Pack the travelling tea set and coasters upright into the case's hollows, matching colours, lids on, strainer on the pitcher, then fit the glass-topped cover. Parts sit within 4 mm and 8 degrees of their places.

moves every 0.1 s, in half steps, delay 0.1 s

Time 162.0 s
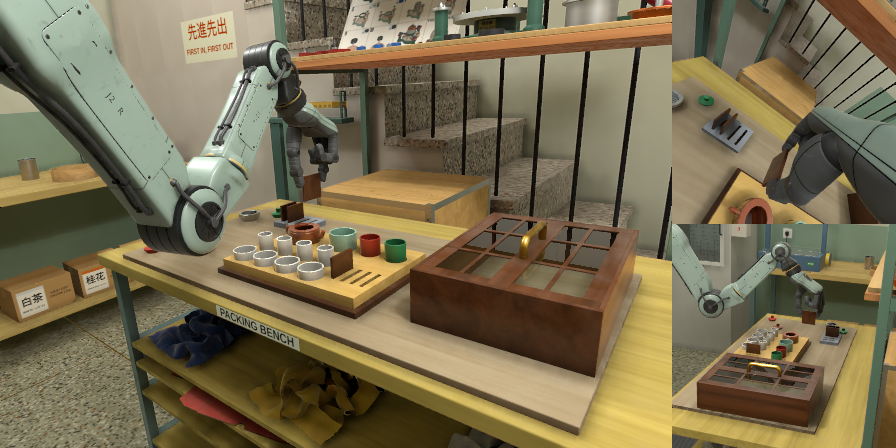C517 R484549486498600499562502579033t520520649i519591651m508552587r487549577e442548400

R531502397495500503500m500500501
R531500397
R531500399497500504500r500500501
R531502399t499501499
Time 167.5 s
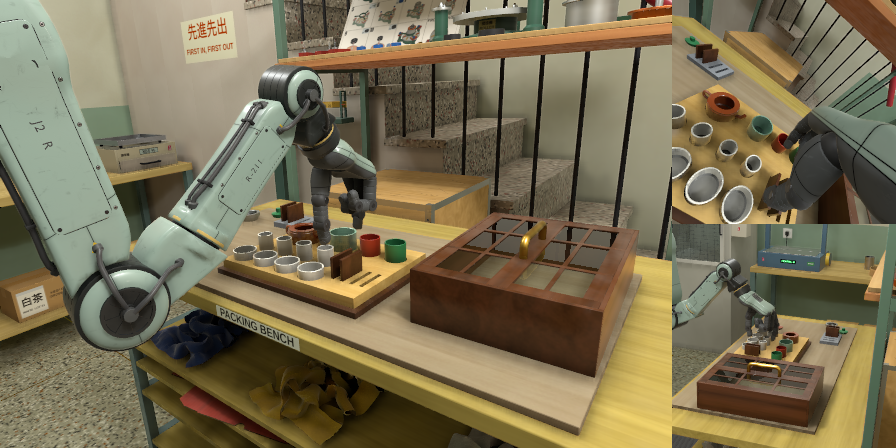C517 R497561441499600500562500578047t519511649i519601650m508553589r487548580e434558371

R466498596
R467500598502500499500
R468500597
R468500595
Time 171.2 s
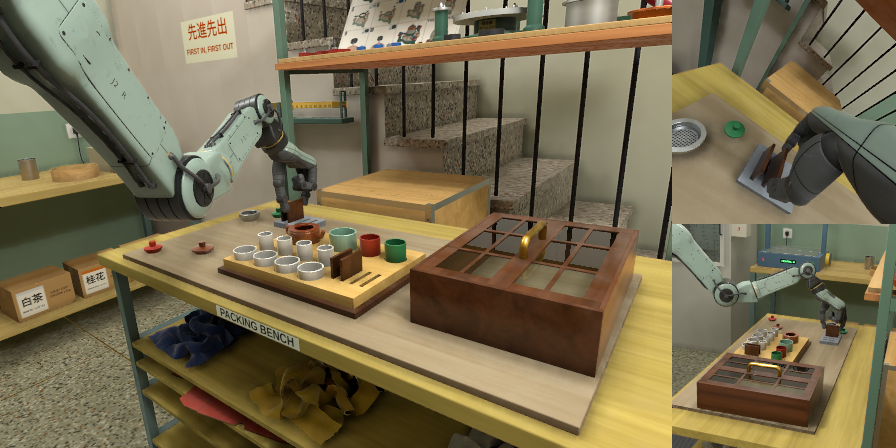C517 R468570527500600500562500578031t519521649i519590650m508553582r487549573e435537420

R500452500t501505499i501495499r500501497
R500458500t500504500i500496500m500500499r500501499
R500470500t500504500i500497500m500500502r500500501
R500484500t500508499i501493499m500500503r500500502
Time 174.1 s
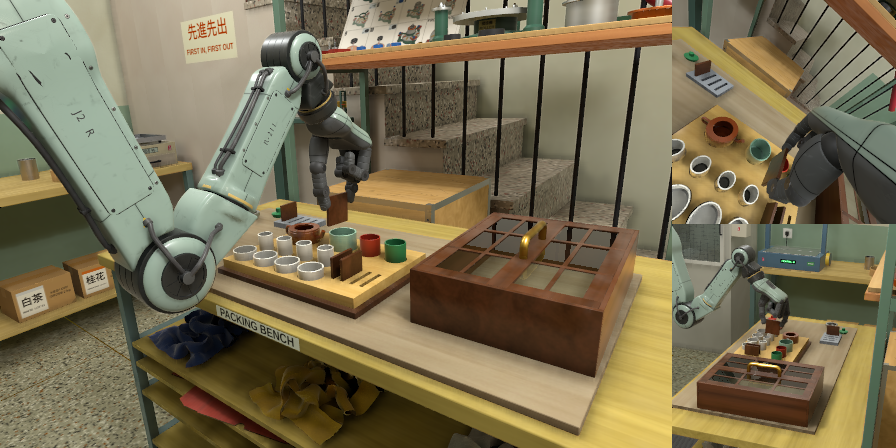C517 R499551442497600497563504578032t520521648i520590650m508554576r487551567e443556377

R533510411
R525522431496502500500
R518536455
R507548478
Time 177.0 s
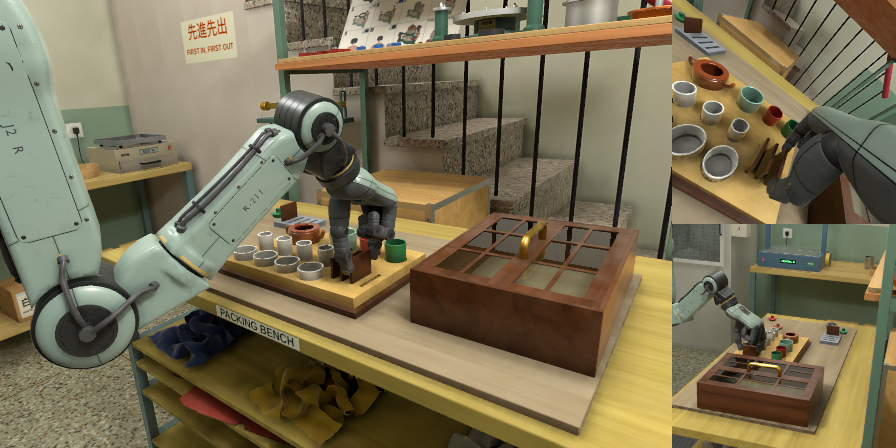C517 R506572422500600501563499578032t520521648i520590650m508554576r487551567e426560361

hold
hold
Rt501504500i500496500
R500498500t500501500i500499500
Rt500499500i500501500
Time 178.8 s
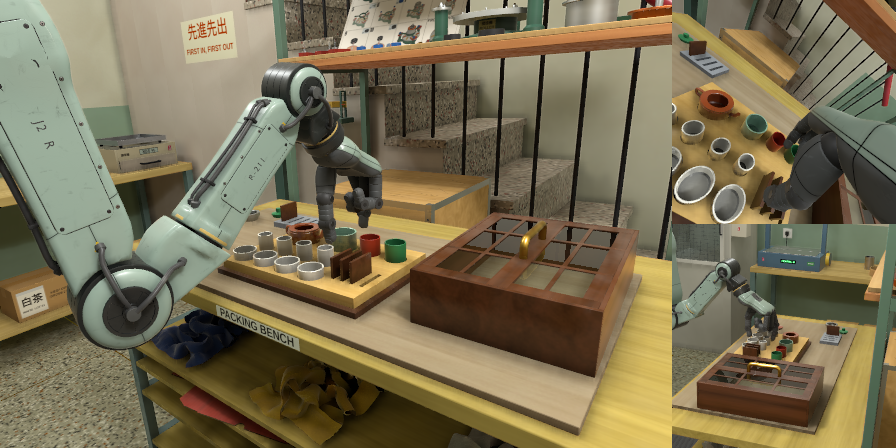C517 R499560440500600500563500578047t520511649i520601650m508552589r487549579e434558370

R462498593
R464500592
R465500594
R463500595
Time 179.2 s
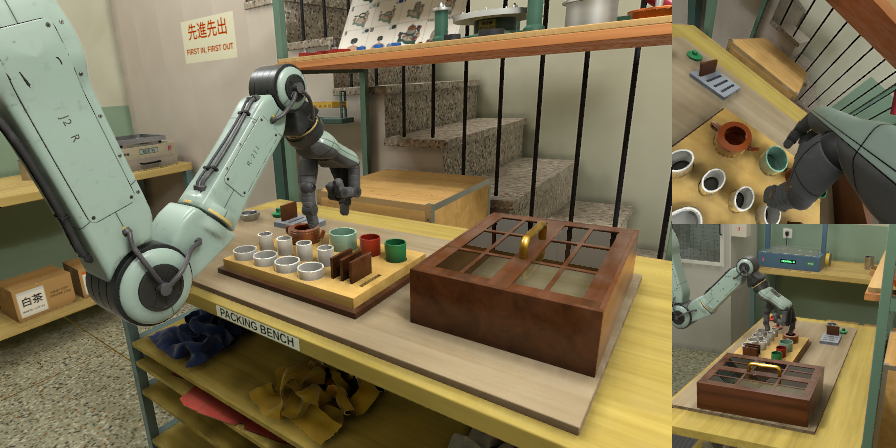C517 R491560461500600500563500578047t520511649i520601650m508552589r487549580e436556380

R462500593
R462500593500498500500
R464500592
R464500592
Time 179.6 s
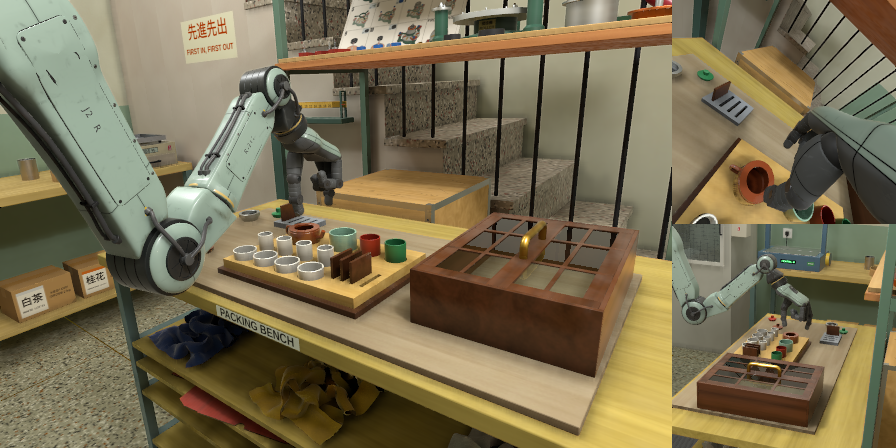C517 R482560482500600499563501578047t520511649i520601650m508552589r487549580e437552393

R465500594
R465498594
R464500592
R464500592
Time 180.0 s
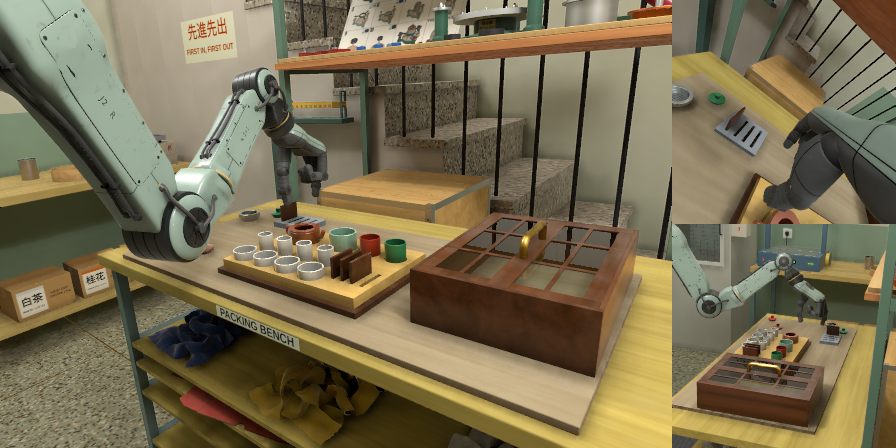C517 R474560503500600499563501578047t520511649i520601650m508552589r487549580e436546407

R462502593
R464506592
R468516586
R474522576
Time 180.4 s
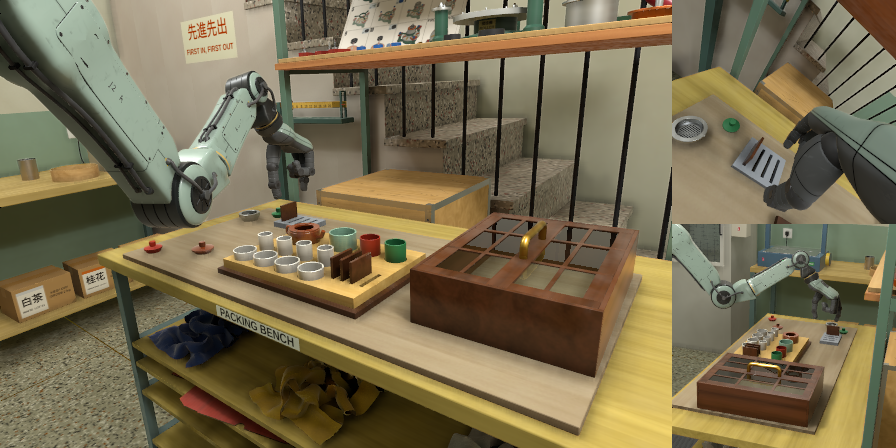C517 R466562524500600499562501578047t520511649i520601650m508552589r487549580e434537420

R482528552
R491528527
R499518507
R503506501
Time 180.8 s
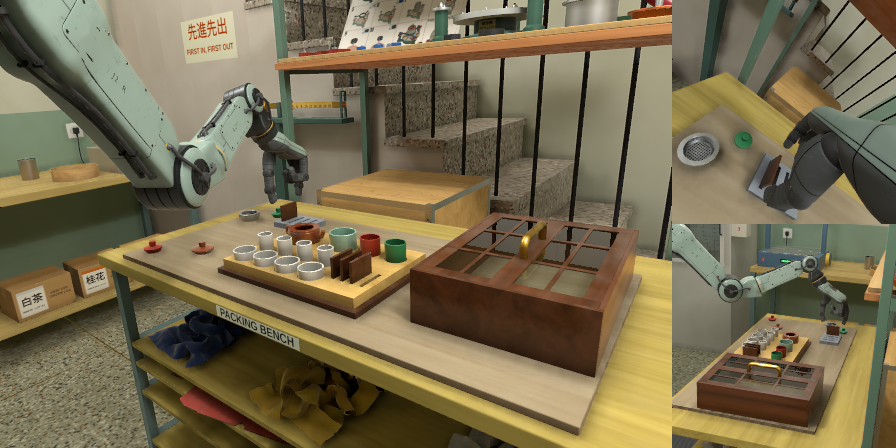C517 R463567532500600499562500578047t520511649i520601650m508552589r487549580e432534424

hold
hold
hold
hold
R503508496t500504500i500497500
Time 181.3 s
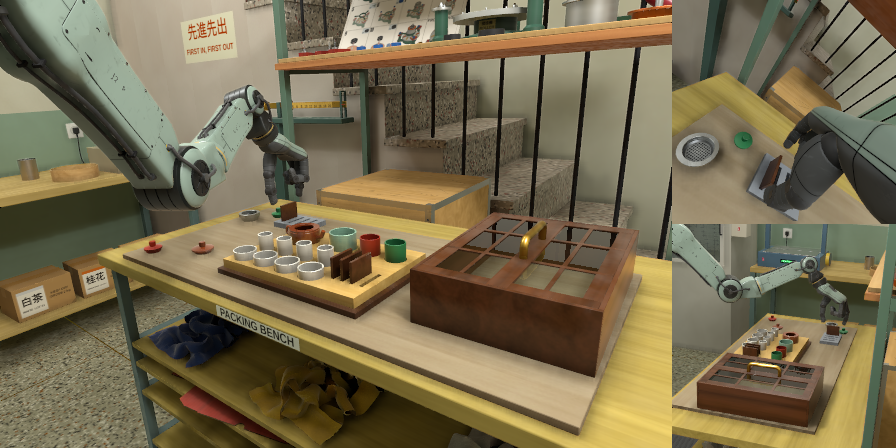C517 R463568532500600500562500578047t520511649i520601650m508552589r487549580e433535424

R504518495500498500500t500508500i500494500
R505524497t500511500i500490500
R504524500t500505500i500495500
R500522500t500504500i500495500
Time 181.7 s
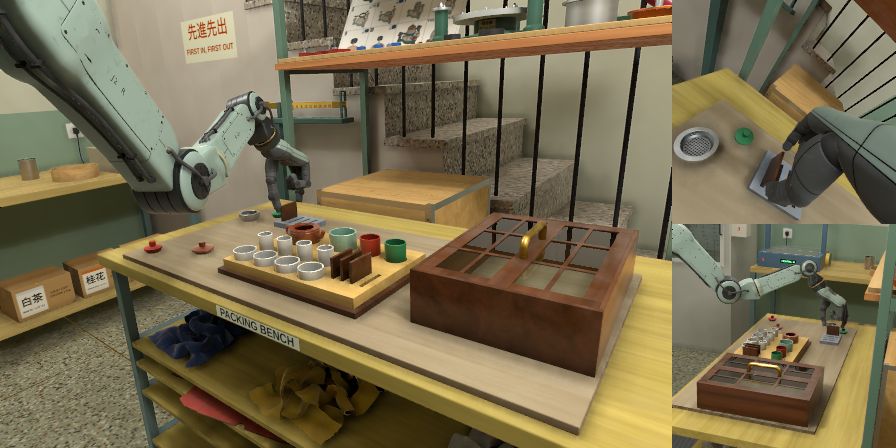C517 R464572531500600500562500579034t520520649i520593650m508552589r487549580e433536423

R500518500t500503499i500494499
R500512500t501516498i502482497m500500497r500500497
Rt502527495i504472494m500500496r500500496
Rt502527494
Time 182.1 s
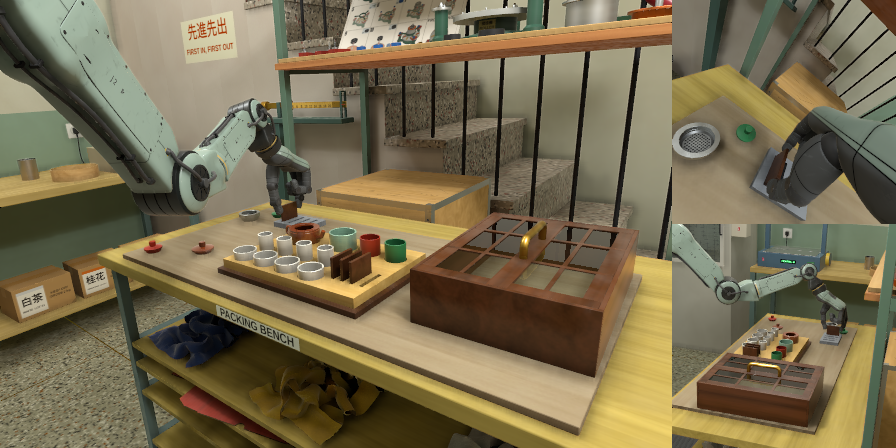C517 R464575531500600500562500579031t519521648i520589650m508552587r487549577e433536422

Rt502524495i503477495m500500496r500500497
R500492500t501519497i501482497m500500496r500500497
R500482500t501514498i500486498m500500496r500500497
R500472500t501511499i501489499m500500496r500500497
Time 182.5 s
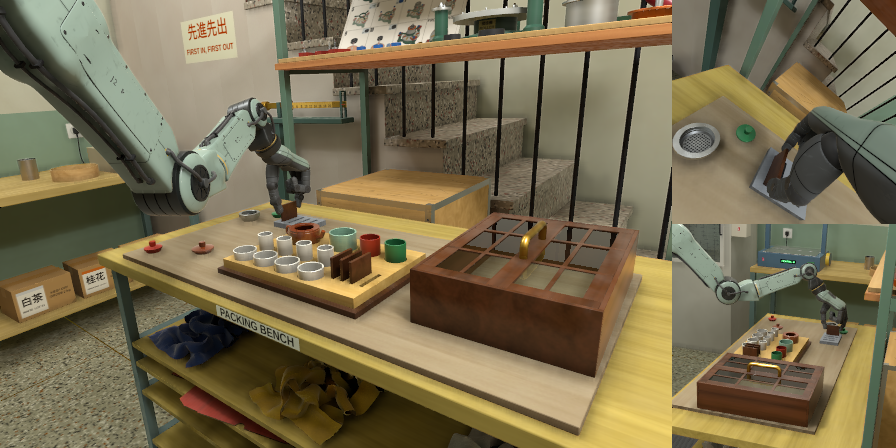C517 R464573531500600500562500579031t519522648i519590650m508552582r487549573e433536422

R500468500t501508499i501492499m500500496r500501497
R500458500t501505499i501494499r500501497
R500452500t500504499i500495499m500501498
R500458500t500503500i500497500m500501501r500501500
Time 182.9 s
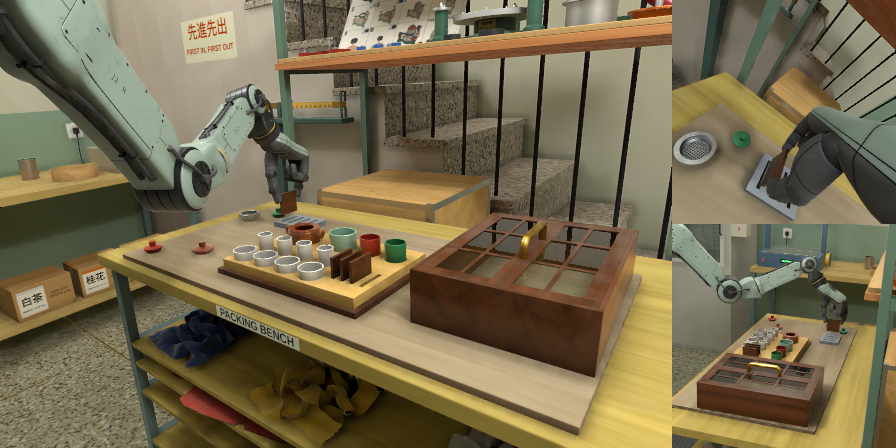C517 R464564531500600500562500579032t520520648i519590650m508553578r487550570e433534424

R500470500t500506500i501495500m500500502r500500502
R500484500t500509499i501493499m500500501r500501501
Ri501492499m500500499r500501499
R500500500t500507499i501493499m500501498
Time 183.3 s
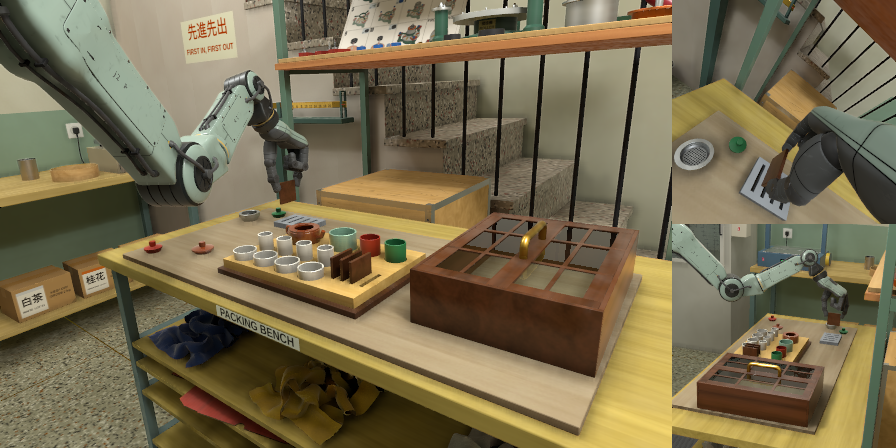C517 R464560531500600500562500579032t519521649i519591650m508553578r487551570e433533425

Rt500506499m500500499
R500496500i501494499
R500480500m500500501r500499501
R501462497t501508499i501493499
R508460480t501510499i501491499m500500499r500500499
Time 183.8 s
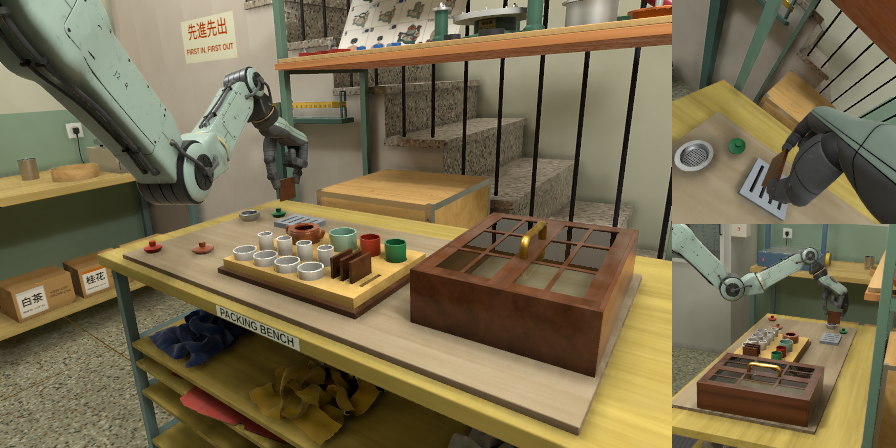C517 R464556531500600500562500579032t519521648i520590650m508553579r487550570e434532427

R518468460498500501500t501511499i501489499m500500498
R529480434r500501498
R536490412498500501500m500501498r500501498
R541498400t500509499i501491499
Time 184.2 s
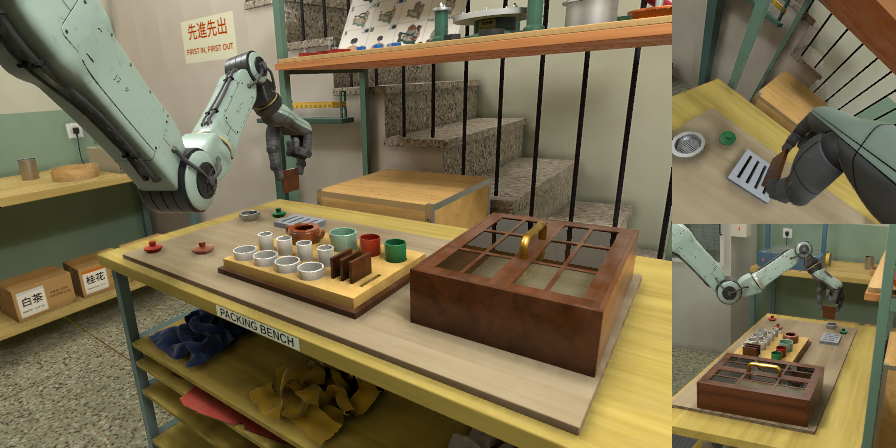C517 R469551517500600500562500579032t520521649i519590650m508554577r487551568e436538419

R543500400497500504500t500507499i501493499
R543502400t500505499i500495499m500499502r500499501
R543502400496500502500t500504500i500496500m500499503r500499503
R543502400t500504500m500499505r500498504
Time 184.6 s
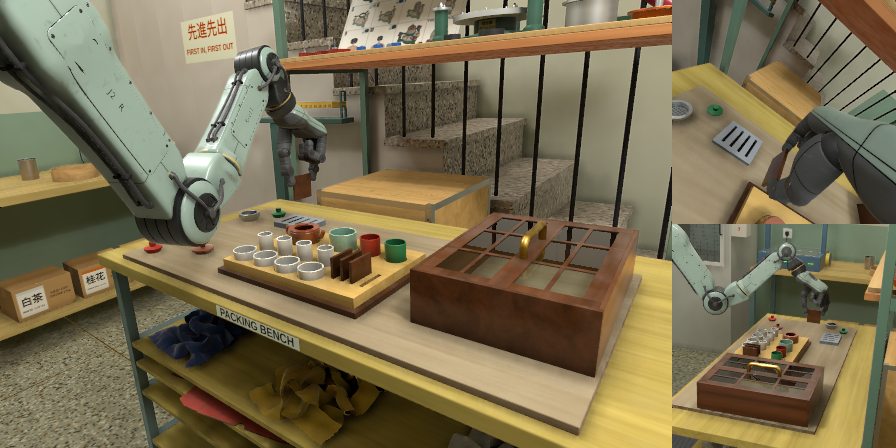C517 R479551495498600499562502579033t519521649i519591650m508553578r487551569e440546406

R543500400496500502500t500507499i501493499
R542500398t500506499i501494499m500500502
R543502400496502502500t500505499i501495499
R541502400t500504500i501496500m500500501r500500501
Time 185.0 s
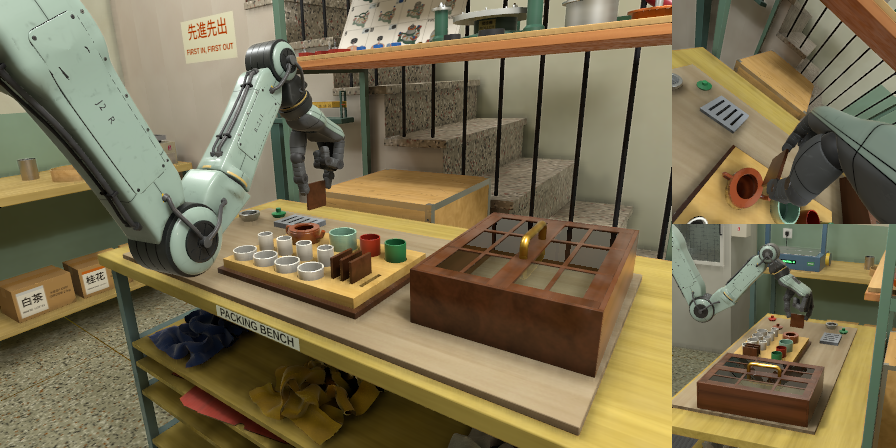C517 R488551472497600498562503578032t519521648i519590650m508553581r487550572e442551393

R543500400496500502500t500507499i501493499
R543502400t501509499i501491499m500500499r500501499
R543502400496500502500m500500497r500501497
R543500400i501492499
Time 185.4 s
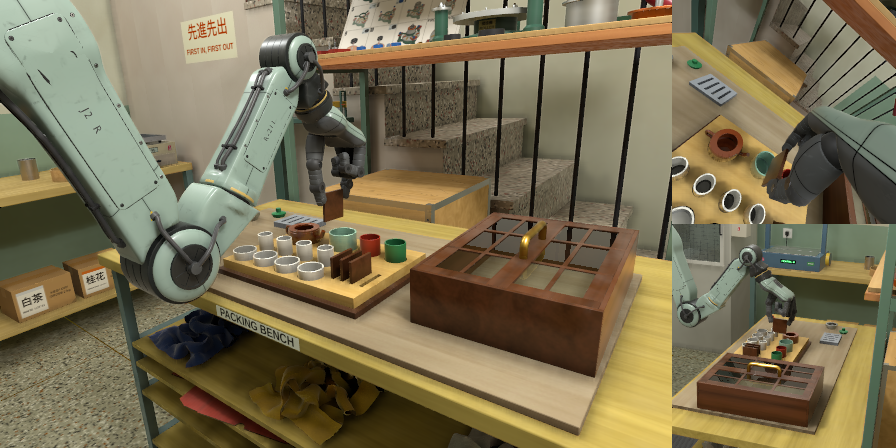C517 R497551450496600497562504579032t519521649i519590650m508553580r487550571e444554382

R543500400496500500500t501508499m500500497r500501498
R541504400496500500500t500507499i501493499
R540508403496500502500
R534520422
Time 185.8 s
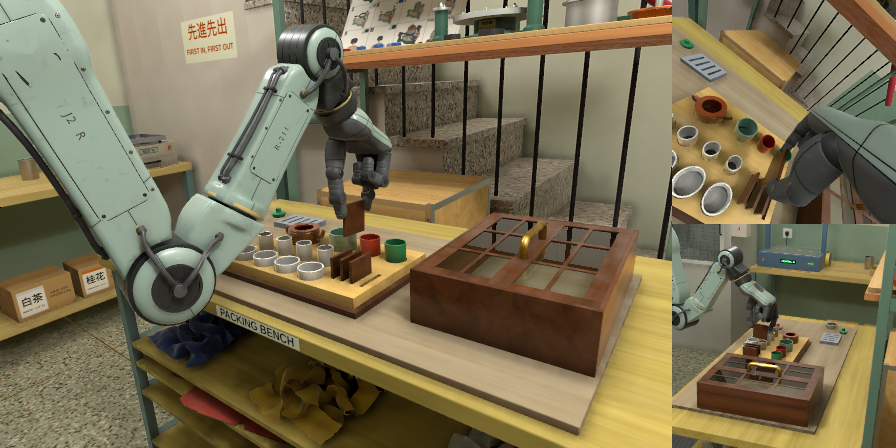C517 R506551428496600496561506579032t519521648i520590650m508553578r487551569e445556373

R524534445m500500501
R512548471496502502500t501508499
R504554491t501509499m500501500
R500546500i501492499
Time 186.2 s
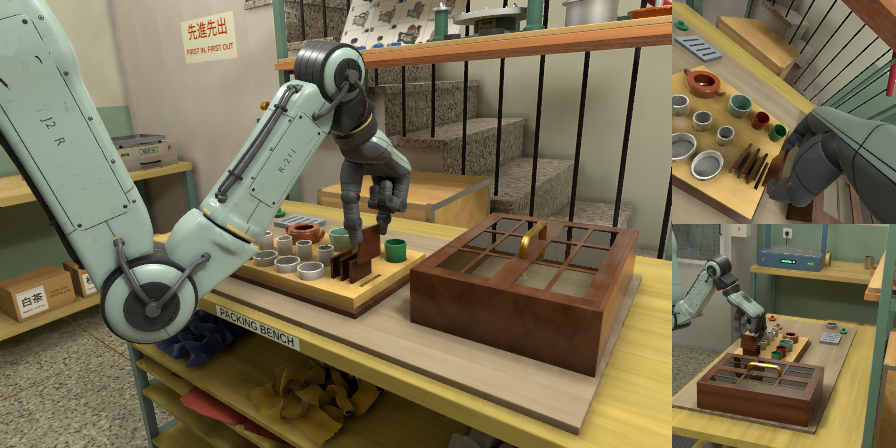C517 R510561420494600495562508578032t519521648i520590650m508553578r487551569e440558367

R498532501m500501499r500500499
R500514500
hold
hold
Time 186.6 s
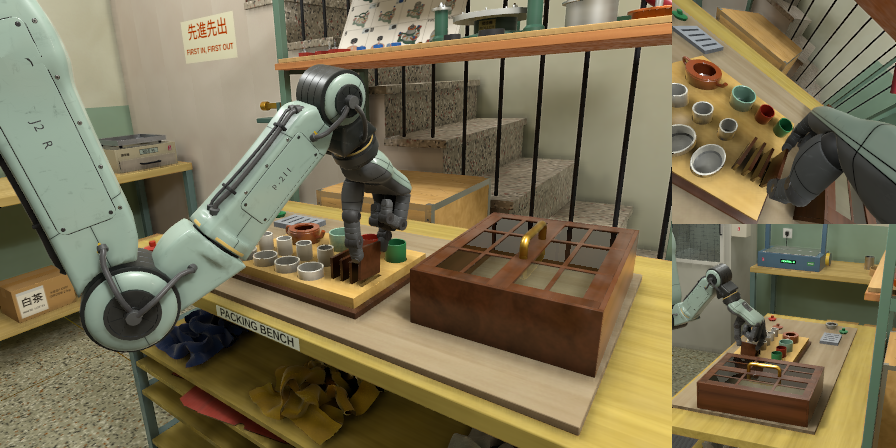C517 R510565420495600494562508578033t519521648i520590650m508554577r487551568e437558366

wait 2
R501500497
hold
R500502500501500502500
hold
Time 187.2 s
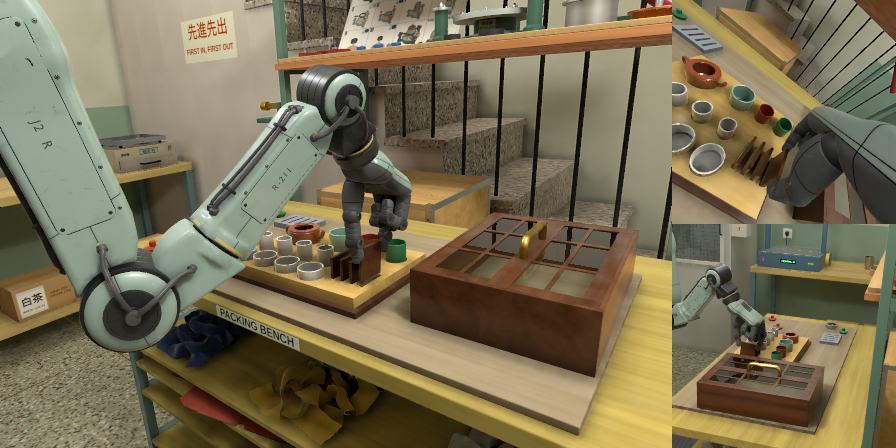C517 R510566420494600495562508578033t519521648i520590650m508554577r487551568e437558366

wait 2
R500502500
R500506500
R500508500
R500508500
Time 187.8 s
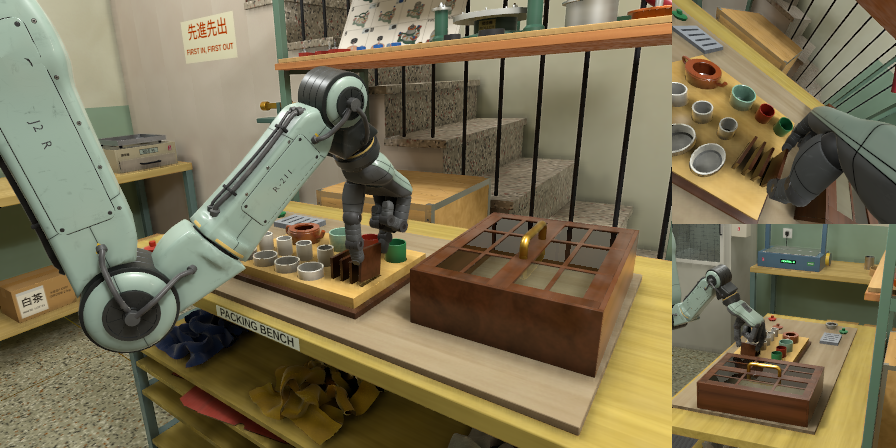C517 R510567420494600495562508578033t519521648i520590650m508554577r487551568e437558366

R501506502499500498500
R500504504501500497500
R497506499507500492500
R495508494511500490500
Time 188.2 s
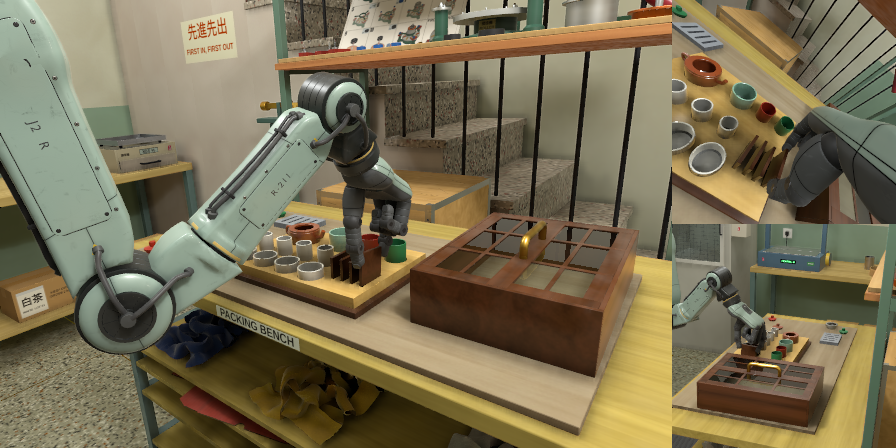C517 R510568420496600496562506578033t519521648i520590650m508554577r487551568e434559364

R495504494508500494500
hold
hold
hold
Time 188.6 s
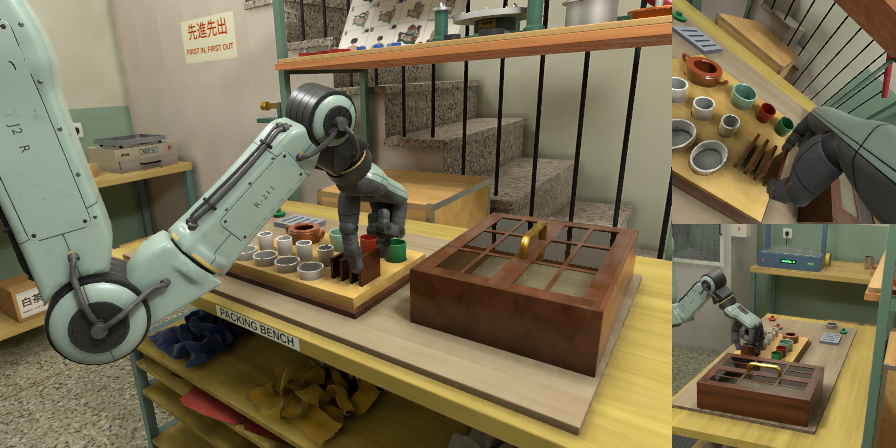C517 R510569420500600500562500578033t519521648i520590650m508554577r487551568e430559362

R499512498
R497520499
R500514500
R500506500
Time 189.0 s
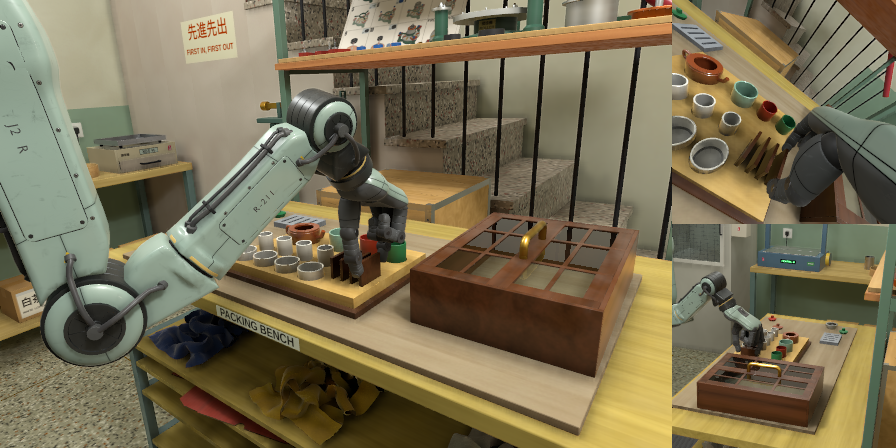C517 R509571419500600500562500578033t519521648i520590650m508554577r487551568e429560362

hold
hold
R500500500t501506500i500494500
R500498500t500502500i500498500
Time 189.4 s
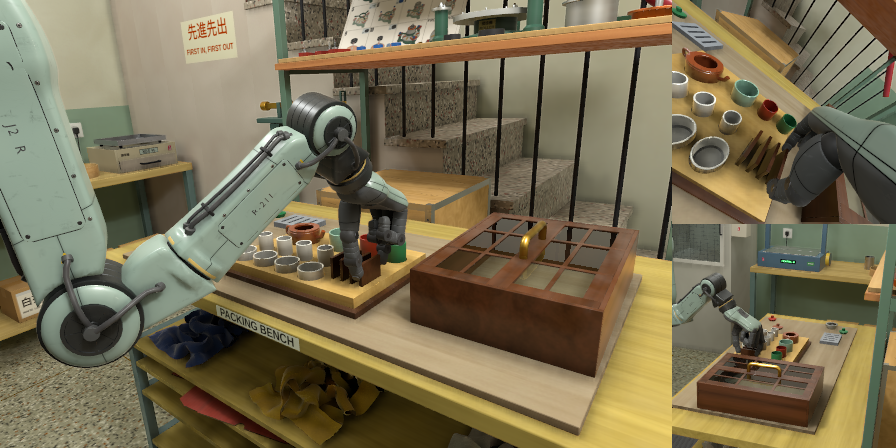C517 R509572419500600500562500578033t520521649i520590650m508554577r487551568e429560361

Rt500499500i500501500
hold
Rt500499500i500501500
Rt500499500
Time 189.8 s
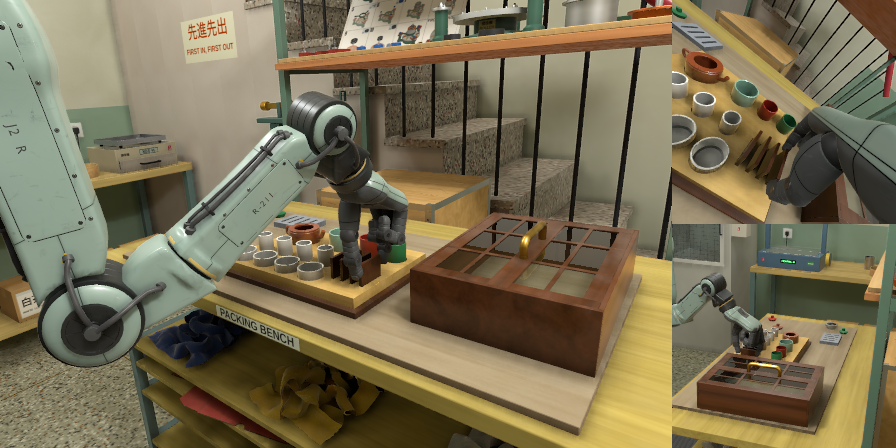C517 R509571419500600500562500578035t519519649i520592650m508554577r487551568e429560362

Rt500497500i500503500
R500496500t500495500i500506500m500499504r500499503
R500486500m500499506r500499506
R500476500m500500507r500499506
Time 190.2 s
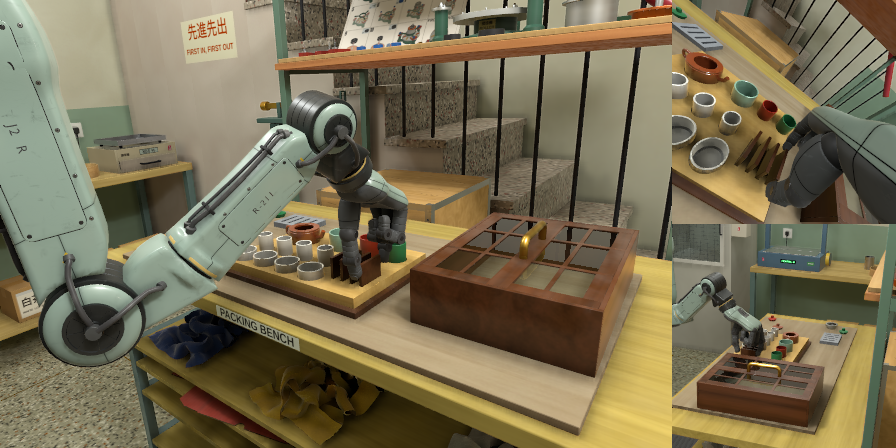C517 R509570419500600500562500578041t519515649i519597650m508553581r487550571e430560362

R500466500m500500507r500499507
R500458500m500499506r500499506
R500464500r500499505
R500474500
